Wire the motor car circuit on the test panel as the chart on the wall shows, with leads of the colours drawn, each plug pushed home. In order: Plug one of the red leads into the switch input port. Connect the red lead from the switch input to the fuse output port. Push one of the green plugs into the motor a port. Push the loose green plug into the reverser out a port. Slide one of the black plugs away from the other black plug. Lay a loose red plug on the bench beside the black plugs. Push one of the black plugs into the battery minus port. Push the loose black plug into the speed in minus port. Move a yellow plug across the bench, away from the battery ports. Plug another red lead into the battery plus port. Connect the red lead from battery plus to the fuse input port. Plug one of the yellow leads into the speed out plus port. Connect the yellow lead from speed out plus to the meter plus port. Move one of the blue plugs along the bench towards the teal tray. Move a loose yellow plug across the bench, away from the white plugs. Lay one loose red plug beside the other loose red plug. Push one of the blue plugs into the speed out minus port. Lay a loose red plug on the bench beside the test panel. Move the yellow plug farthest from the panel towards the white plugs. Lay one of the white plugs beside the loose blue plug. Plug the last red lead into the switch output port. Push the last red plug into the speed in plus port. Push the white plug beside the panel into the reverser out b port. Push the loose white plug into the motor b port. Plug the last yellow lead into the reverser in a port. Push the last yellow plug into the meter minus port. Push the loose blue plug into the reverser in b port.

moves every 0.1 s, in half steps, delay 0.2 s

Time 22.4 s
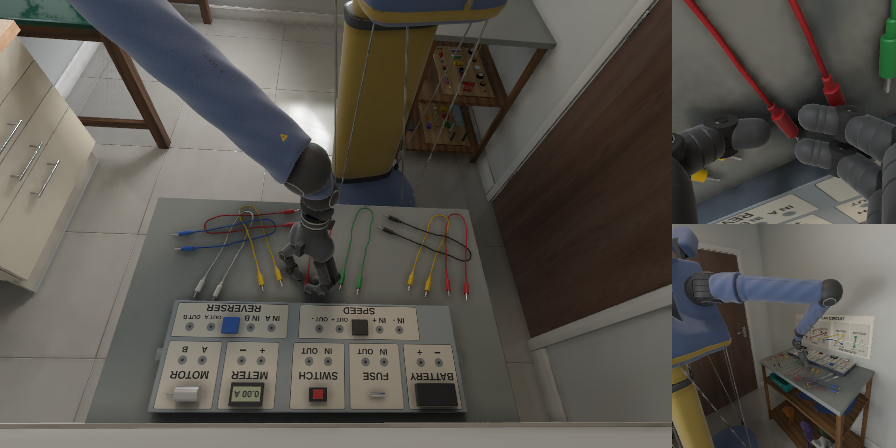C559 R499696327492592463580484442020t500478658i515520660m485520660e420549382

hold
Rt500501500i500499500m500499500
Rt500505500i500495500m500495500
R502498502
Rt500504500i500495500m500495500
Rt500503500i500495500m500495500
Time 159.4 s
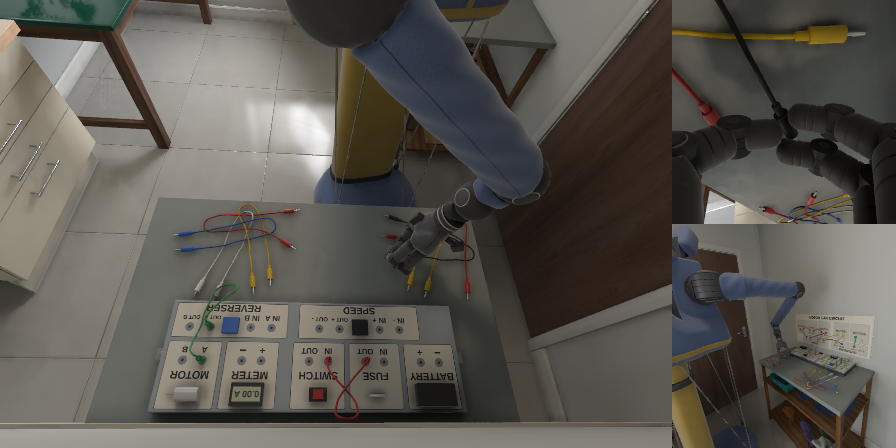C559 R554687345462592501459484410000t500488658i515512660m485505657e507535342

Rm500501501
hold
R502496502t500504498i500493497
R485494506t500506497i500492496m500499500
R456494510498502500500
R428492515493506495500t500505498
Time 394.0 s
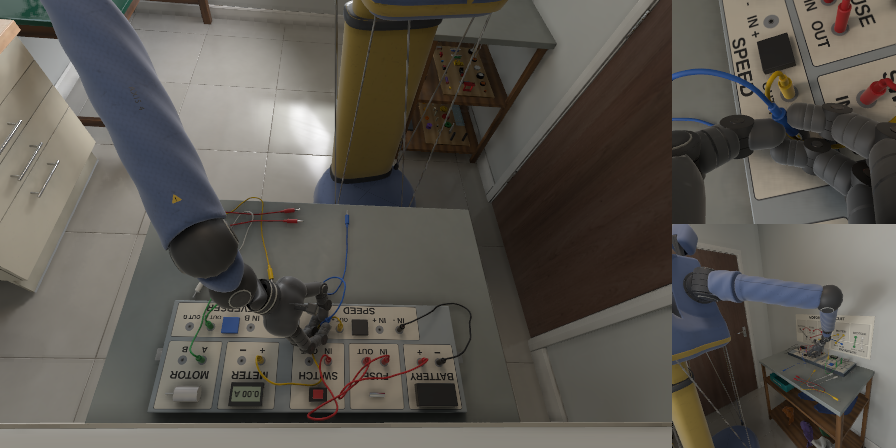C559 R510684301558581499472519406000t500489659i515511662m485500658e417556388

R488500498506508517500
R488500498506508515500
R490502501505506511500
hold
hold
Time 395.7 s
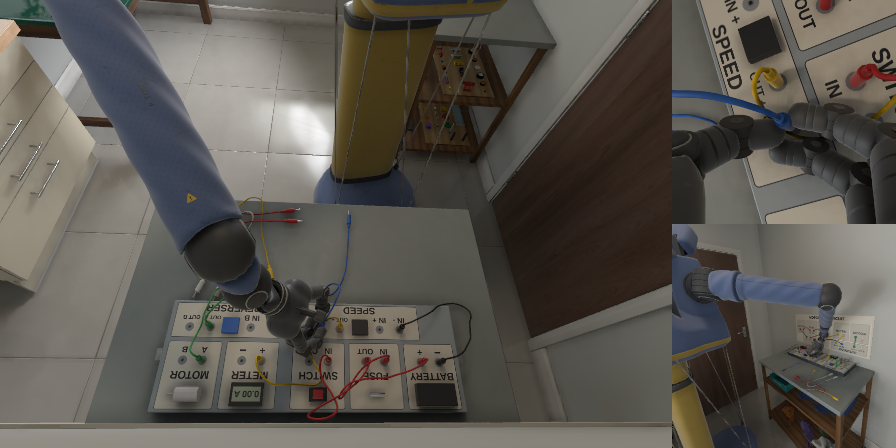C559 R508684299545589500463519409000t500489659i515512662m485499658e420553384

R498524502499494522500e534498468
R498526504499496522500
R498522504500496518500
R496526503500498512500
R496524503
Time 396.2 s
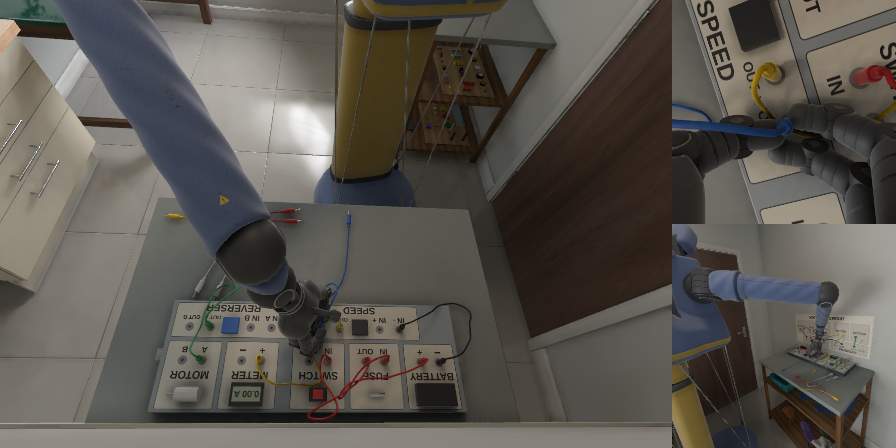C559 R508687299530595500465511407000t500490658i515512660m485498657e426551378

R496520503501500504500
hold
hold
R498508504t500514491i500485493m500496497
R498502504t500499498i500500498m500512502
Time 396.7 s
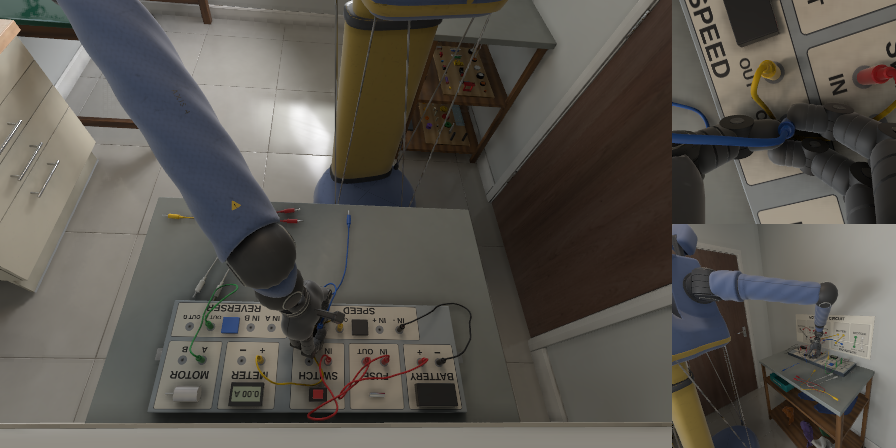C559 R508688299527596500465510407000t500490658i515512660m485498657e428551376

R498496504500500502500t500481503i500517501m500525504
R498488504t500475503i500523501m500530505
R499474504t500474503i500522502m500528505
R501464504t500481500i500512500m500524502
R498452504t500494500i500504500m500513501
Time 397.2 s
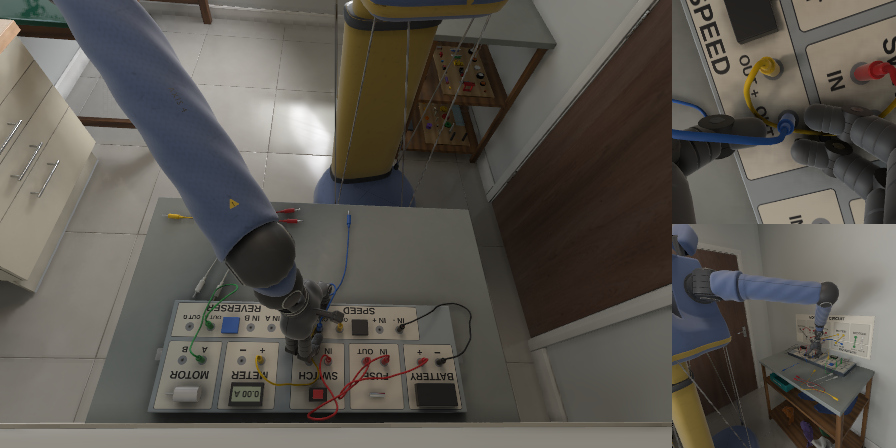C559 R507687299526597500465510407033t500470660i515529661m485522660e427550376

R492446501t500502500m500504500e492474503
R488442502m500498500
R484436502t500503500
R482436502
R482434502
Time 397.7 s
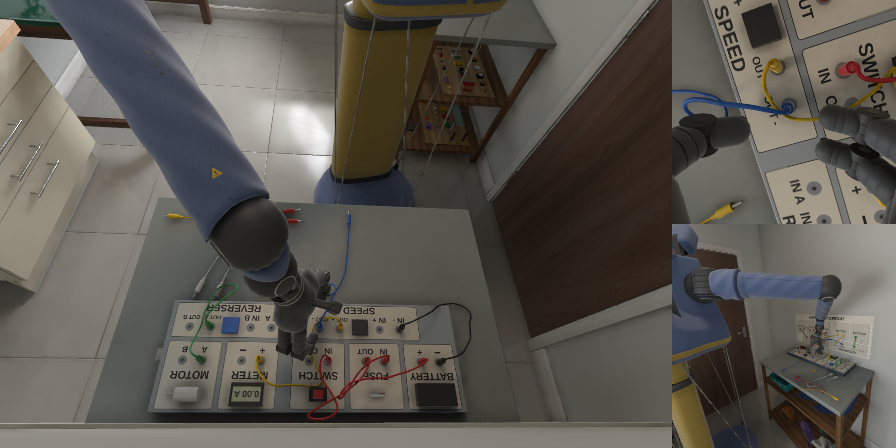C559 R504674300526597500465509407052t500462660i515536661m485537661e423544379

R484442502e489476509
R488448500e494478503
R496468501e500490498
Re505498495
hold
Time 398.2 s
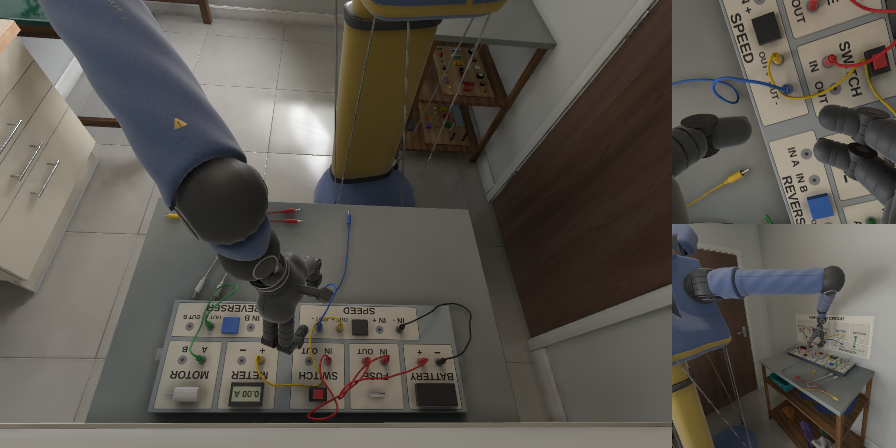C559 R500658299526597500465509407051t500463660i515536661m485536661e418537383

hold
R500496534t500504499i500495499m500495499
R498496562498494502500t500512499i500487499m500488499
R497496558494474503500t500511499
R499494542490456503500t500508499i500494499m500494499
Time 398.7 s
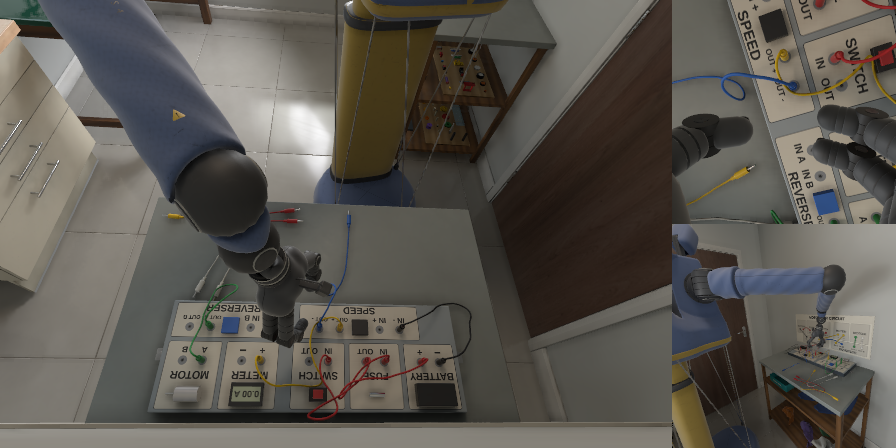C559 R499658304526597500466509407046t500465660i515533661m485533661e416536385

R502496533489446505500t500504499i500494499m500494499e498490502
R502498533489442507500i500496500e500486500
R502496531489440507500t500501500e502488496
R500496532489440507500t500498500i500499500m500500501e500492498
R500496530489442507500t500501499i500497499m500498500e500490502
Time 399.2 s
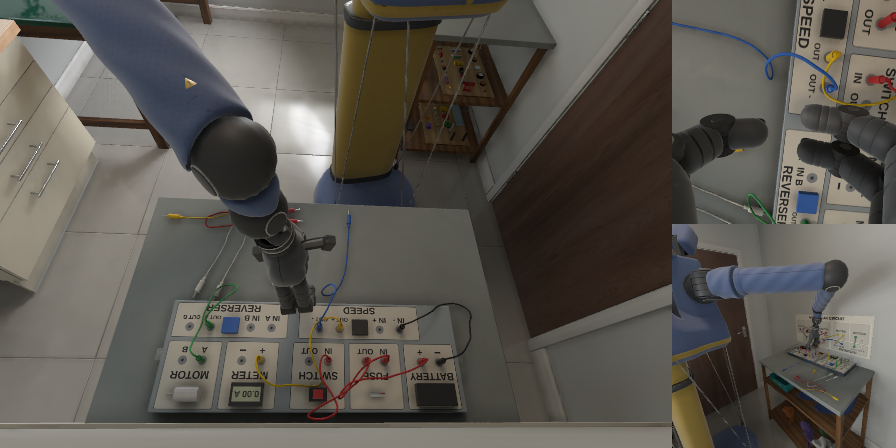C559 R498658315521598501511498401023t500476658i515521660m485521660e412533389

R500498532491442505500t500502500i500499500m500499500e500494498
R500494528491440505500t500503499i500498499m500498499
R501496526493442507500t500501500i500501500m500501500
R501498526493442507500m500501500
R501496524493440505500t500500501
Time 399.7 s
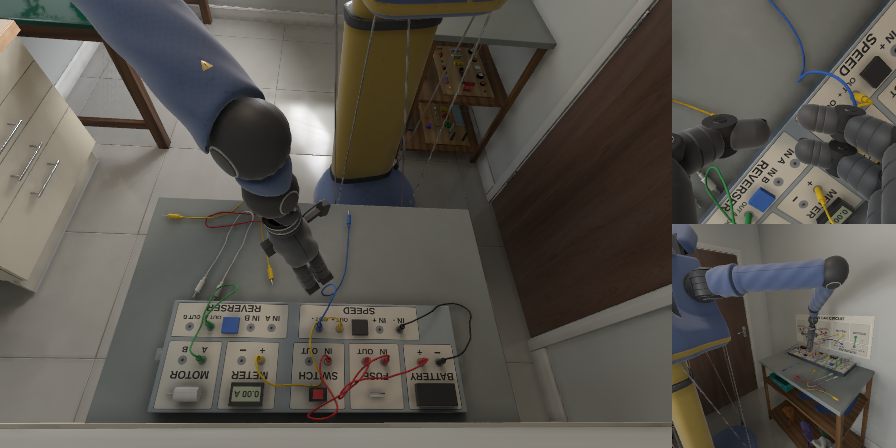C559 R498658321516599501559491419020t500477658i515519660m485520660e412530390

R501496526495440505500e505490495
R500496528495440505500e503486494
R501496524495440505500e505492495
R501496524495442505500e509490493
R503498525497442506500e505492493
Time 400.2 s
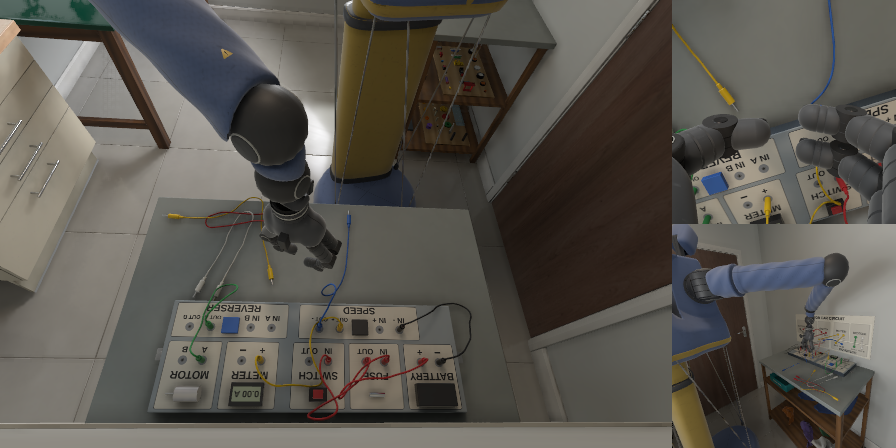C559 R497658329509600502595492471020t500478659i515520660m485521660e412528389

R503496525497440506500
R501496524499440506500
R501498524499442506500
R501496524499442504500e509492493
R501498524501440504500
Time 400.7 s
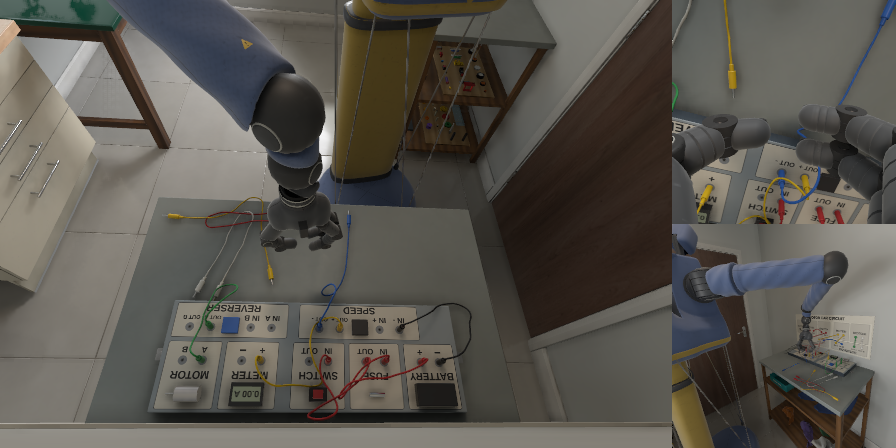C559 R497658335503600502596497528020t500478659i515520660m485521660e413525388

R501496522501440504500
R501496522501440506500
R501496524503440506500e509488489
R501498522503440504500
R503498523505440505500
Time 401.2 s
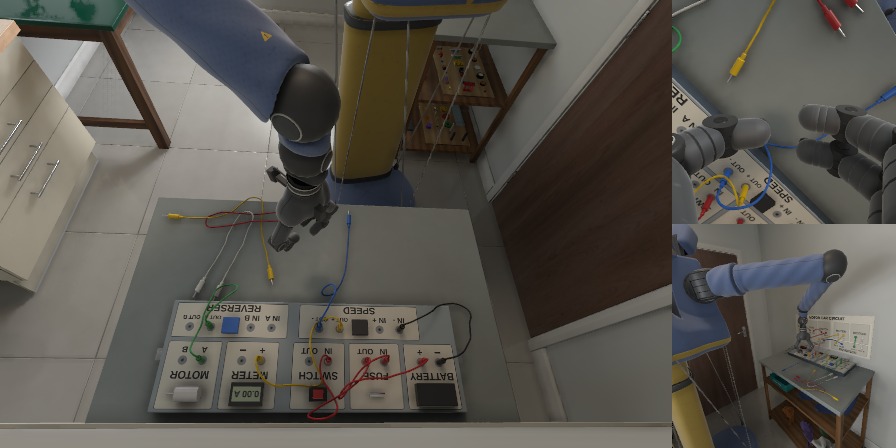C559 R496658341496600503565500576020t500478659i515520660m485521660e415523386

R501498524505446505500
R500498516504466502500
hold
hold
hold
